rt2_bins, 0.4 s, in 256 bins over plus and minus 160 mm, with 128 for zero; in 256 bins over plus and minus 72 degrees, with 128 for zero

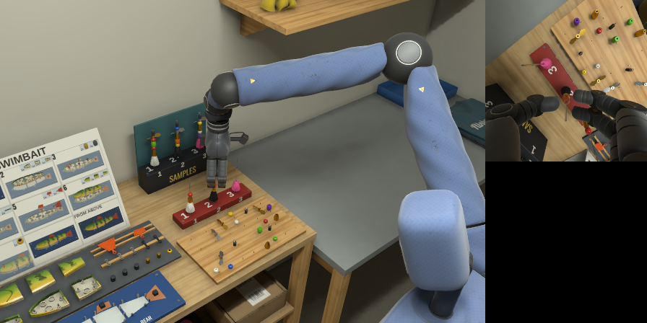R 790 7 994, 0 0 -100, -83 56 0, 20, tips 0 -22 159, 15 20 160, -15 20 160. Base. Camera -211 671 1937, 65 -49 -59, -57 -82 5

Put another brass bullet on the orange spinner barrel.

0 109 113 163 128 128 139 226 128 129 128 128 128 129 128 127 128 128 128 128
